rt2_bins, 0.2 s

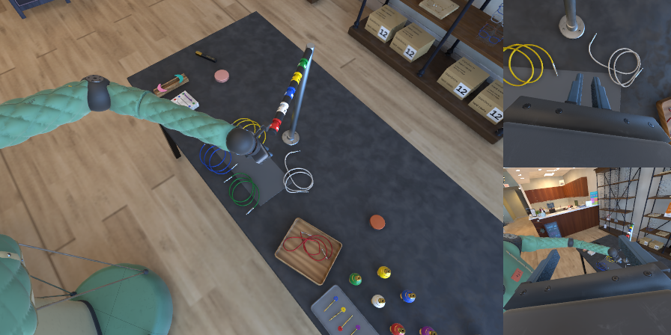R 448 -342 727, 38 92 -7, 92 -38 10, 110. L 948 84 117, 54 -1 -84, -3 -100 -1, 17. Camera 613 -362 1118, 23 38 -90, 86 -51 0

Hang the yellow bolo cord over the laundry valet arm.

0 128 128 128 128 128 128 0 133 166 127 127 125 141 216
